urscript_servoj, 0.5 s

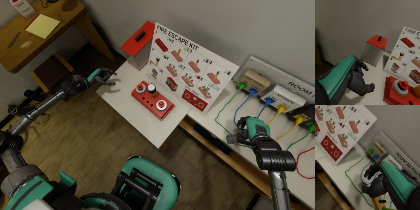R joints 104 68 -82 96 80 -65 26, 601 -322 139, 0 7 -100, 100 8 1, 23, tips 15 28 124, 23 66 125, 6 66 125, -10 40 66, -21 39 60. L joints 101 84 -99 101 98 -21 53, 608 344 98, 35 -71 -62, -90 -43 -1, 28, tips 15 -17 124, 15 -76 125, 6 -43 74, -10 -40 66, -21 -39 59. Torso joints 193. Base. Camera 401 -132 754, 24 26 -94, 44 -89 -13
servoj([1.8176, 1.1920, -1.4335, 1.6685, 1.4039, -1.1348, 0.4575]) # right
rq_move(193) # right
set_thumb([0.015, 0.028, 0.124]) # right
set_index([0.023, 0.066, 0.125]) # right
set_middle([0.006, 0.066, 0.125]) # right
set_ring([-0.010, 0.040, 0.066]) # right
set_little([-0.021, 0.039, 0.060]) # right
servoj([1.7642, 1.4691, -1.7216, 1.7542, 1.7120, -0.3687, 0.9292]) # left
rq_move(182) # left
set_thumb([0.015, -0.017, 0.124]) # left
set_index([0.015, -0.076, 0.125]) # left
set_middle([0.006, -0.043, 0.074]) # left
set_ring([-0.010, -0.040, 0.066]) # left
set_little([-0.021, -0.039, 0.059]) # left
set_torso([0.193])
set_base([0.000, 0.000, 0.0000])

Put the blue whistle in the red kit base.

servoj([1.8224, 1.2631, -1.4233, 1.3897, 1.5590, -1.1232, 0.1139]) # right
set_index([0.024, 0.066, 0.125]) # right
set_middle([0.006, 0.067, 0.125]) # right
servoj([1.7625, 1.4676, -1.7230, 1.7527, 1.7116, -0.3668, 0.9291]) # left
set_thumb([0.015, -0.018, 0.124]) # left
set_index([0.015, -0.077, 0.125]) # left
set_middle([0.006, -0.044, 0.075]) # left
set_ring([-0.010, -0.039, 0.066]) # left
